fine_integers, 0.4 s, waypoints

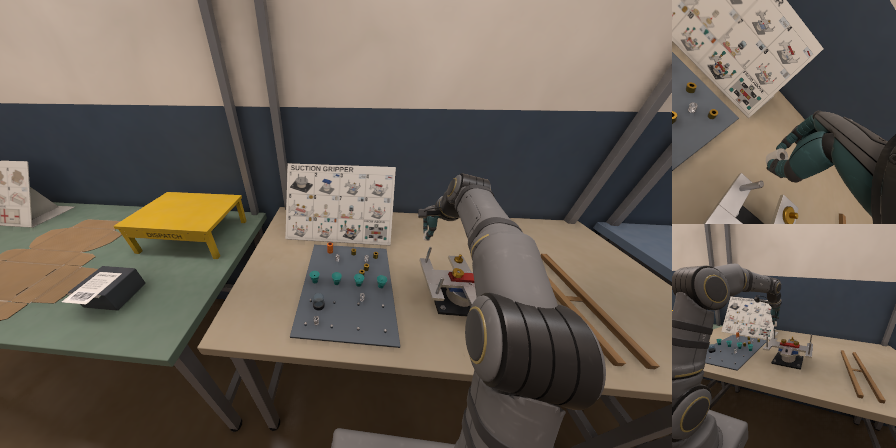R 577 -41 168, 0 1 -100, 100 3 0, 6, tips 13 26 104, 13 52 105, 6 38 53. Base. Camera 27 168 562, 82 9 -57, 11 -99 0
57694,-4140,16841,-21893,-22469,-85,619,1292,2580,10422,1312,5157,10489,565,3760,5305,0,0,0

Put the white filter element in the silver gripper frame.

56700,-14533,15076,-21903,-22475,-67,0,1406,3799,10064,1509,4056,10161,564,3762,5296,-13,-1,1
